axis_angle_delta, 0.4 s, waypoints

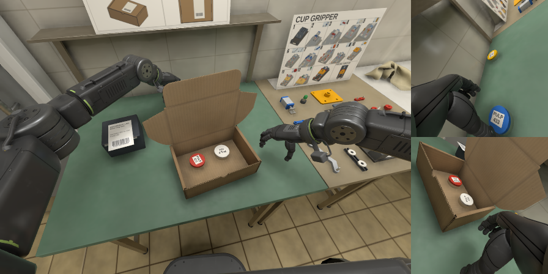R 414 -240 922, -1 0 -100, 70 71 -1, 69, tips 13 -1 104, 18 80 105, 3 80 105, -11 80 102, -24 80 90. L 717 87 928, 16 0 -99, -74 66 -12, 77, tips 13 6 105, 18 -85 106, 3 -84 105, -11 -84 102, -23 -83 88. Base. Camera 130 -7 1356, 63 -5 -77, -7 -100 0

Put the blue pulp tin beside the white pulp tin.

right position: 0.0 0.0 0.0; gripper: 6.8; thumb: 0.0 0.0 0.0; index: 0.0 0.1 0.0; middle: 0.0 -0.1 0.0; little: 0.0 0.1 0.0
left position: -0.1 0.0 -6.0; gripper: 7.7; thumb: 0.0 0.0 0.0; middle: 0.0 0.0 0.0; ring: 0.0 -0.1 0.0; little: -0.1 -0.1 -0.1
base: 0.0 0.0 0.0
